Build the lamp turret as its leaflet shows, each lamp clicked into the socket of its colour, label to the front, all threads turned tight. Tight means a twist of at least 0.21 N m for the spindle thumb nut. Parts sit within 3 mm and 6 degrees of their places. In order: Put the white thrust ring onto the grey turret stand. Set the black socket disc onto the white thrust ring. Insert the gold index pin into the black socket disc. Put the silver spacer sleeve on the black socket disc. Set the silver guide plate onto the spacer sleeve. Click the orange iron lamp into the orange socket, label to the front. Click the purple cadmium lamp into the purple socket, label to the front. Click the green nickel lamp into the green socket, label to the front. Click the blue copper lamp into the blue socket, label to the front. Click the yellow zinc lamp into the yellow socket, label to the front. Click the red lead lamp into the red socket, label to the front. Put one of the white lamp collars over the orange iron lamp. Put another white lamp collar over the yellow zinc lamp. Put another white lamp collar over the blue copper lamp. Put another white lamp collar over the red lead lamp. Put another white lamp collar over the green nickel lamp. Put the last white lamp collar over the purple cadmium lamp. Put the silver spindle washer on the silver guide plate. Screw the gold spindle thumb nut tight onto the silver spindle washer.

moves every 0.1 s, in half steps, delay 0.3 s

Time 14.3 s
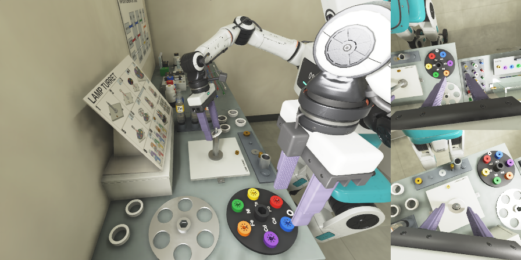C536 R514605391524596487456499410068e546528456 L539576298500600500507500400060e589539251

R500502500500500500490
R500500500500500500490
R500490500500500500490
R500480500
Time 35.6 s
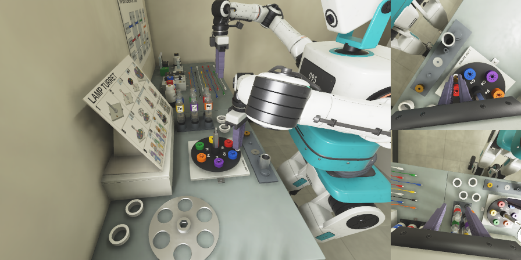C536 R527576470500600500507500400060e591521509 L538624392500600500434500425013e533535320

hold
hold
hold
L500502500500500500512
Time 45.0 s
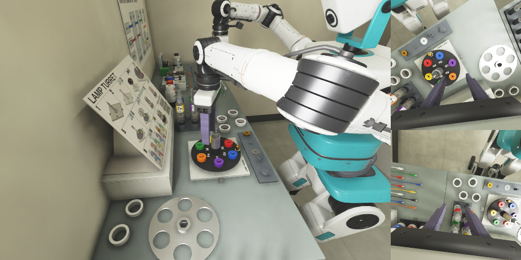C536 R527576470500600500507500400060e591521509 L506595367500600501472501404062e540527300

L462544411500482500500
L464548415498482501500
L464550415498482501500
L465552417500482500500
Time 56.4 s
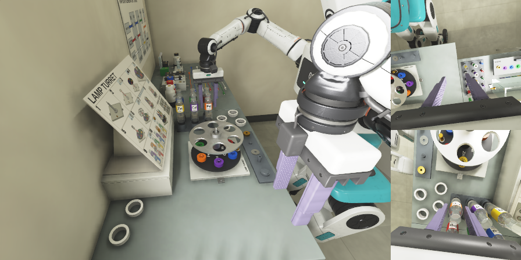C536 R512607447500600500400500494052e568523495 L539576298500600500507500400060e587542251

hold
R500496500
R500480500
R500456500500498500500
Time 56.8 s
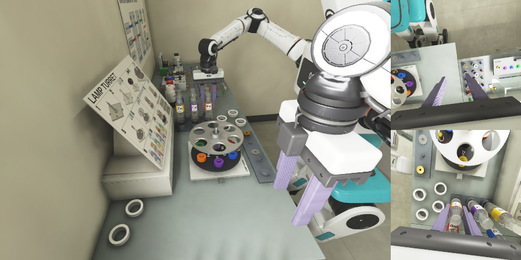C536 R512607447500600500400500493037e568523495 L539576298500600500507500400060e587542251

R500430496500490500500
R498412487500480500500
R495416464500464500500
R491430442500450500500e480472456
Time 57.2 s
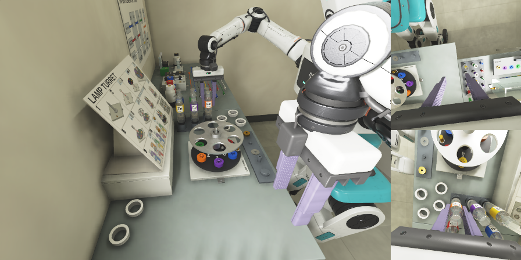C536 R512600447500600500400500492037e570521495 L539576298500600500507500400060e587542251

R488446428500444500500e470476445
R487458420500444500500e466484441
R485470411500444500500e461490435
R484476405500444500500e461496430
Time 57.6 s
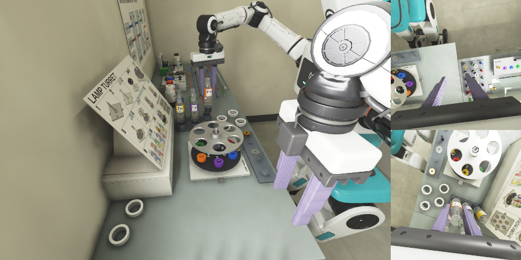C536 R511583438500600500407500462037e566515486 L539576298500600500507500400060e587542251

R484482405500444500500e463500427
R485486407500444500500e467504425
R484488405498444501500e470506421 L500500500
R484492405498442501500e472510418
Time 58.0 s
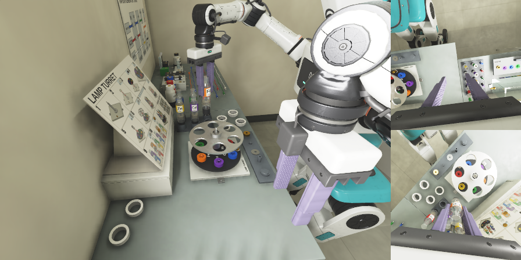C536 R508576418500600500432500427037e558514470 L539576298500600500507500400060e587542251

R484496405498442501500e475514414
R485500407500446500500
R488504423501454502500
R491508442499464503500
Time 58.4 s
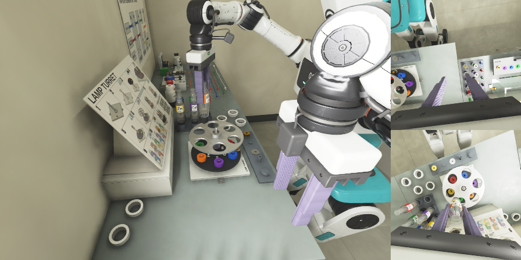C536 R504574397501600500470500405037e551516452 L539576298500600500507500400060e587542251

R492506466498476501500
R496506482498488501500
R498504492500496500500
R499502498500498500500
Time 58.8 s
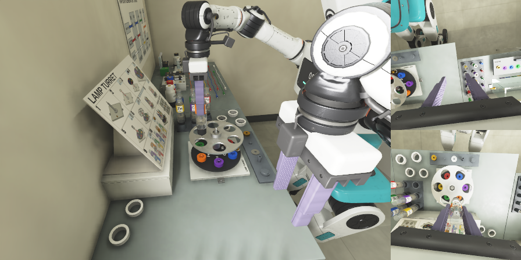C536 R502575382500600500501500400037e549520438 L539576298500600500507500400060e587542251

hold
hold
hold
hold
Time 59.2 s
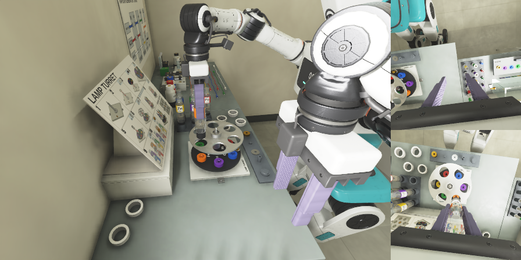C536 R501576380500600500505500400037e549520437 L539576298500600500507500400060e587542251

R500518500
R500536500
R500548500500498500500
R500554500
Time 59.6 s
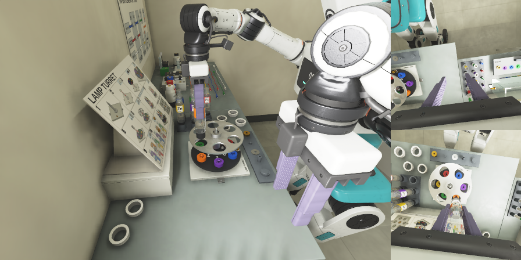C536 R501578380500600500505500400037e548521438 L539576298500600500507500400060e587542251

R498558501
R498556501
R500542500500498500500
R500526500
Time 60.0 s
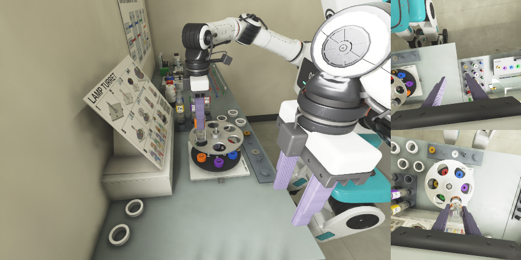C536 R501590380500600500506500400037e546526440 L539576298500600500507500400060e587542251

R500516500
R500514500
R500514500e500500500
R500516500e499500498
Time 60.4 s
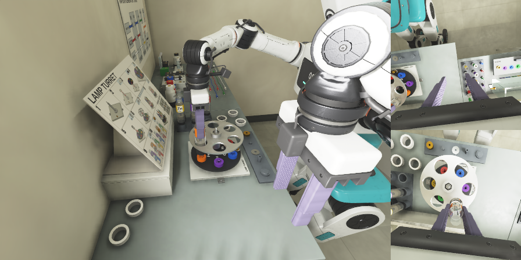C536 R501597380500600500507500400037e545529441 L539576298500600500507500400060e587542251

R500516500
R500518500
R500522500
R500528500
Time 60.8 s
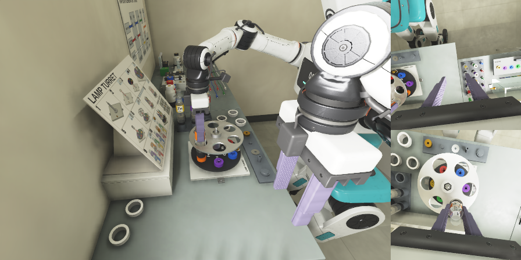C536 R501600380500600500507500400037e545529441 L539576298500600500507500400060e587542251

hold
R498526501
R498518501
R498510501
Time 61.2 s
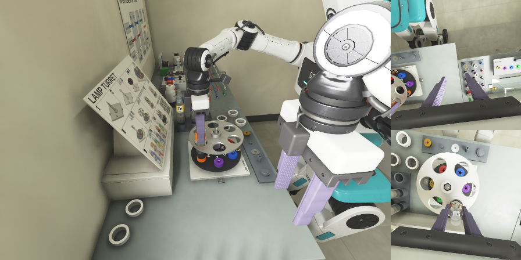C536 R501600380500600500507500400037e544530441 L540576298500600500507500400060e587542251

R498502501
R500496500
R500494500
hold
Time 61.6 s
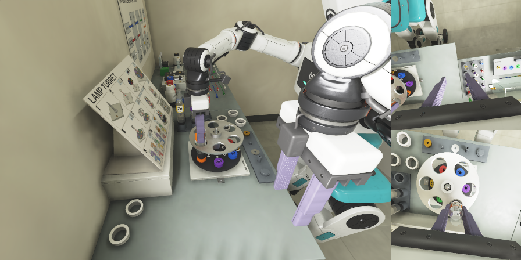C536 R501600380500600500507500400037e544530441 L539576298500600500507500400060e587542251

hold
R500500500
hold
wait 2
R500500500500500500511
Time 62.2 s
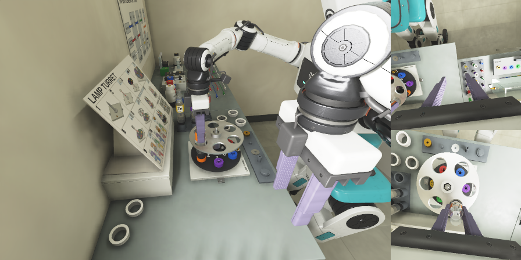C536 R501600380500600500507500400037e544530442 L539576298500600500507500400060e587542251

hold
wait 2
R500492500
R500470500
R500444500
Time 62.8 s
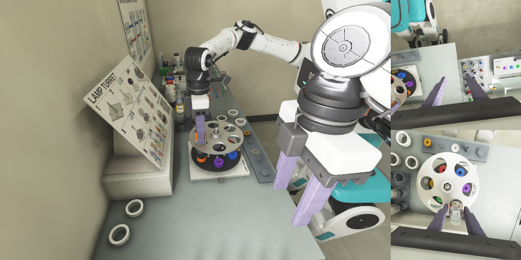C536 R501600380500600500507500400048e545529442 L539576298500600500507500400060e587542251

R500418500
R498410514500508500504
R496424545501526502500
R490450579503540505500
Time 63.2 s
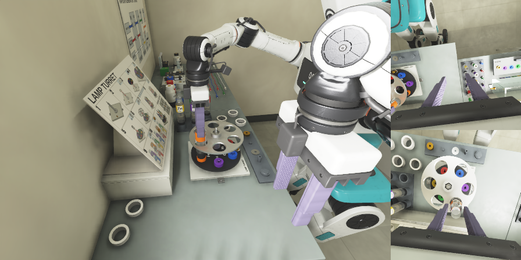C536 R501588380500600500507500400048e546525441 L539576298500600500507500400060e587542251

R489476599501546506500
R489494608501548506500e521480586
R488504609503548505500e524484580
R489508608503546505500e523492573
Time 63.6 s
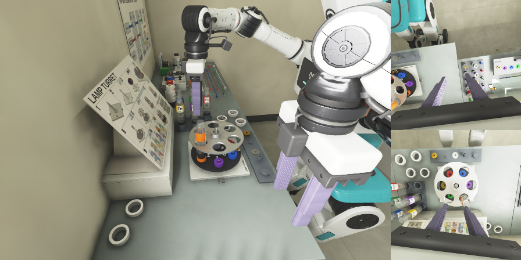C536 R499576395496600501481500402052e550518452 L539576298500600500507500400060e587542251

R489514608503546505500e523498569
R489516608504546504500e524502562
R491520607504546504500e523504555
R492522600504544504500e522504549
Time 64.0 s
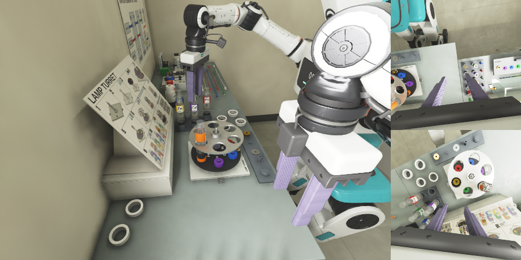C536 R497578419492600504447500415052e555516469 L539576298500600500507500400060e587542251

R493522584504538503500
R495520561504528503500
R496516536503516501500
R497510517502508499500
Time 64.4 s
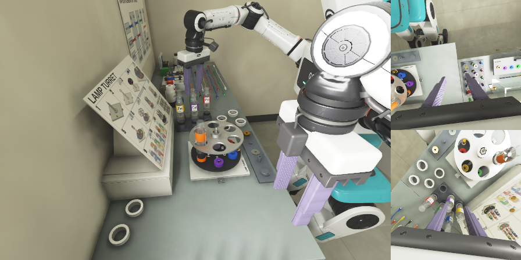C536 R495583441492599509422499437052e560517480 L539576298500600500507500400060e587542251

R499506507502504499500
R501504502
hold
hold
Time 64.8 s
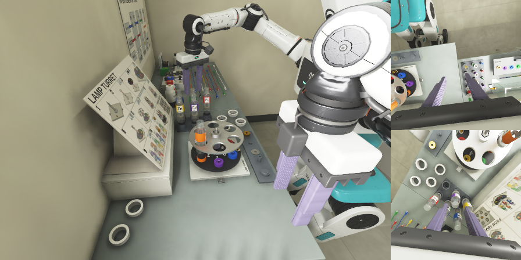C536 R494585446493599511417500444052e561519482 L539576298500600500507500400060e587542251

R500518500
R500540500
R503554501
R503560501
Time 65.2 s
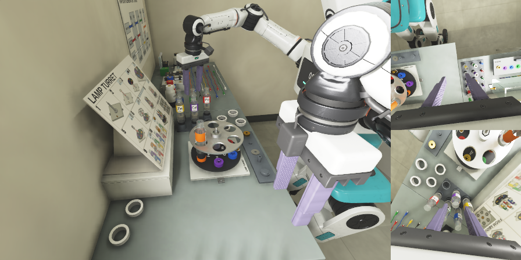C536 R495587446492599512417500444052e561519482 L539576298500600500507500400060e587542251

R503560501
R503556501
R501540502
R500526500500500500460e500502500
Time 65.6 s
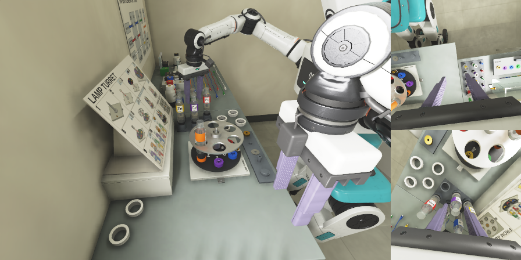C536 R495600446493599512417500444052e559524484 L539576298500600500507500400060e587542251

R500512500501500502460e500500500
R500502500501500502460e501500502
Re501500502
R500500500499500498463
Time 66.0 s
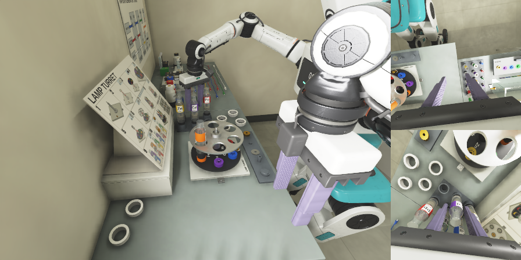C536 R495606447492599512417500444052e558526485 L539576298500600500507500400060e587542251

hold
R500496500
R500480500
R501460497
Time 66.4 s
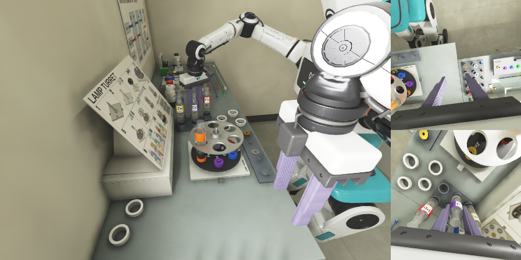C536 R495606447492599512417500444036e558526485 L539576298500600500507500400060e587542251

R504438485500488500500
R508422467500476500500
R515424445500464500500e507464479
R520434428500456500500e504466471
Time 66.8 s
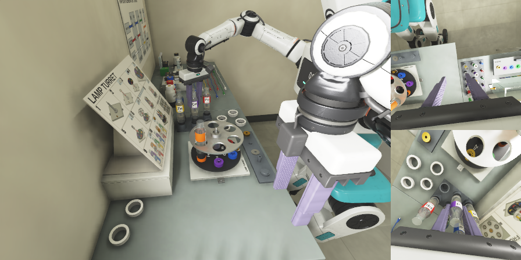C536 R496598445492599511419500441036e559523484 L539576298500600500507500400060e587542251

R522442419500452500500e500472469
R523446417500450500500
R522448415500450500500
R524450414500452500500
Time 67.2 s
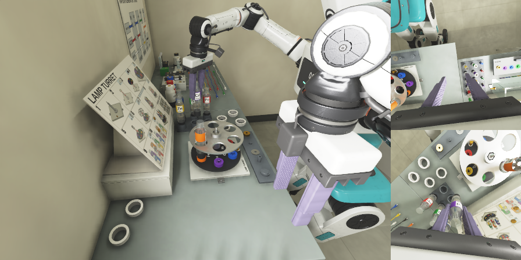C536 R499583431489599508442500419036e560516479 L539576298500600500507500400060e587542251

R525454411500452500500
R527456411499452498500
R526460409499450498500e492486448
R525468407498450501500e493486445
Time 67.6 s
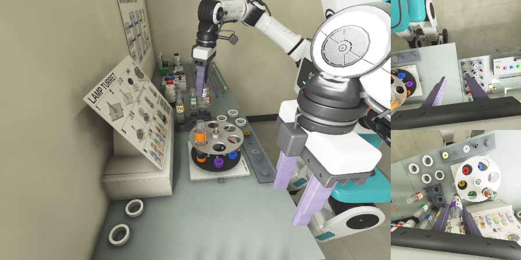C536 R505572412486599504476500403036e558512469 L539576298500600500507500400060e587542251

R526476404498450501500e491492442
R528486403500452500500
R528508408500452500500
R525532416500454500500
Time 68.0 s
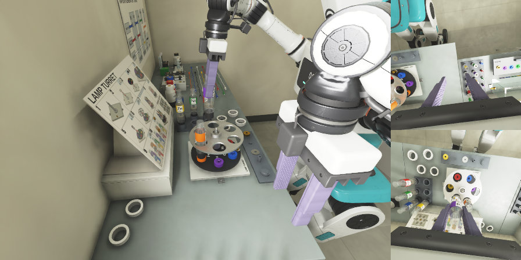C536 R511565391486599498514500401036e556510457 L539576298500600500507500400060e587542251

R517546445497460499500
R508548471497470499500
R502536490498480501500
R501520497500490500500
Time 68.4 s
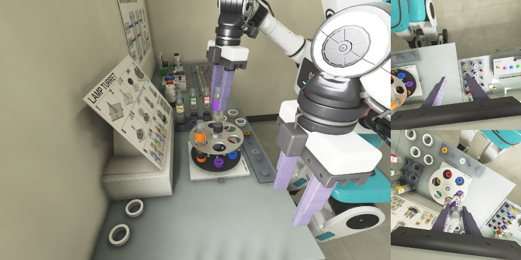C536 R516570374488599494547500412036e552514447 L539576298500600500507500400060e587542251

R500510500500496500500
hold
hold
hold
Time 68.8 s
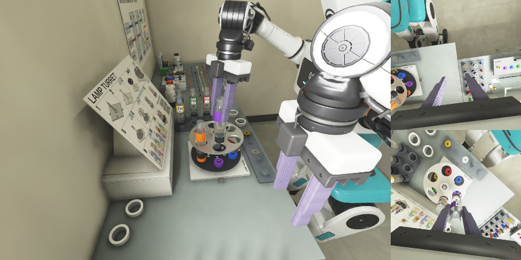C536 R516576372488599492556500417036e551517447 L539576298500600500507500400060e587542251

R502516499
R502536499500498500500e496506502
R500550500
R498554501
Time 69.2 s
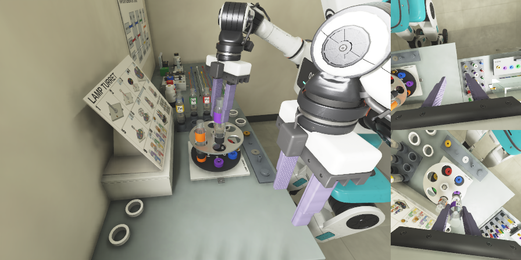C536 R516577372488599492556500417036e550517448 L539576298500600500507500400060e587542251

R500558500
R499556498501498502500
R499542498
R502526499
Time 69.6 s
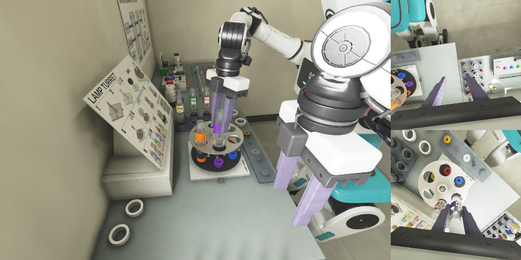C536 R516589372489599492556500417036e548521449 L539576298500600500507500400060e587542251

R500516500
R501514502
R501514502
R500516500
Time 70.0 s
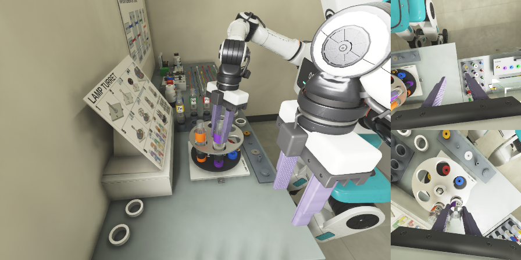C536 R516596372488599492557501418036e547524448 L539576298500600500507500400060e587542251

R498518501
R500518500
R500524500
R500530500
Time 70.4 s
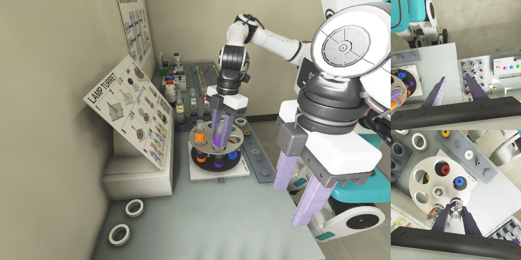C536 R516599372488599492557501418036e546525449 L539576298500600500507500400060e587542251

hold
hold
R499520503
R499512503
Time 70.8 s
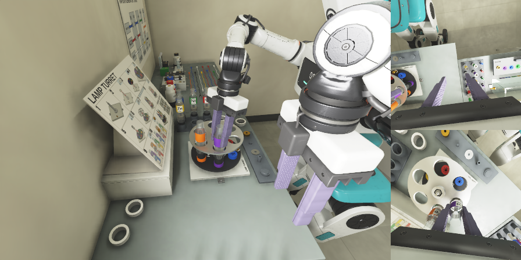C536 R516600372487599492557501418036e546526448 L540576298500600500507500400060e587542251

R499504503
R499498503
hold
R500496500
hold
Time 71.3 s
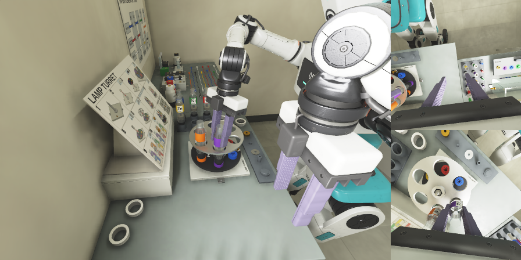C536 R516600372488599492557500418036e546526449 L539576298500600500507500400060e587542251

hold
R500498500502500499511
hold
hold
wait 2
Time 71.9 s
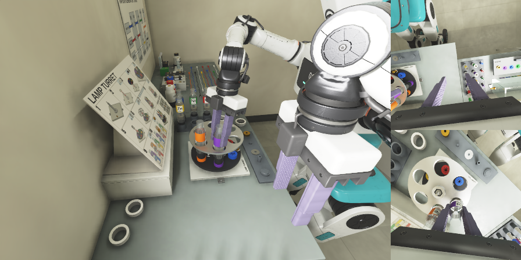C536 R516600372488599492557500418036e546526449 L539576298500600500507500400060e587542251

hold
R500490500
R500468500
R500440500e514470497
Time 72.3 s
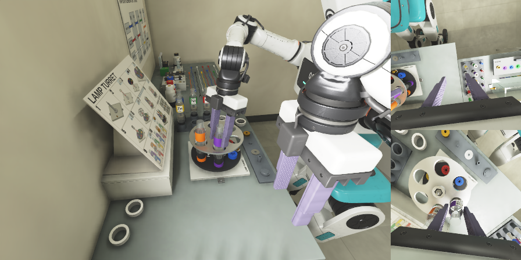C536 R516599372488599492557500418047e546526449 L539576298500600500507500400060e587542251

R500412500e521458496
R496410518500518500504
R488436551501548497500
R480462577503568496500
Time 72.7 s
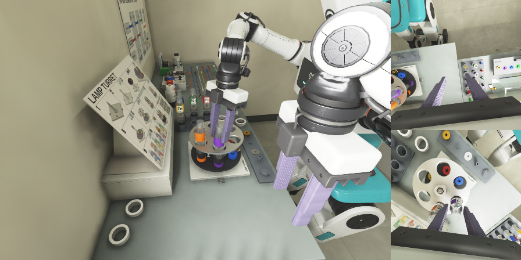C536 R516590372488599492557500418047e549520448 L539576298500600500507500400060e587542251

R477482592502576495500
R477492597500578496500
R478498598500578496500e521486550
R476502599500578496500
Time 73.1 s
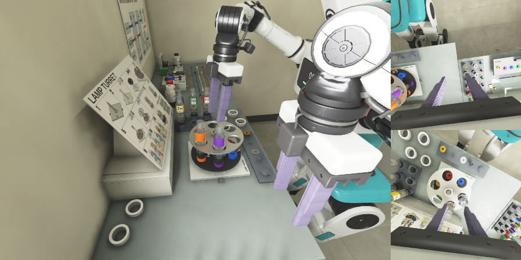C536 R513577384488599498522500402051e553514455 L539576298500600500507500400060e587542251

R476504599500578496500
R476506599498576496500
R476508599499576498500
R475508598499578498500e518500540
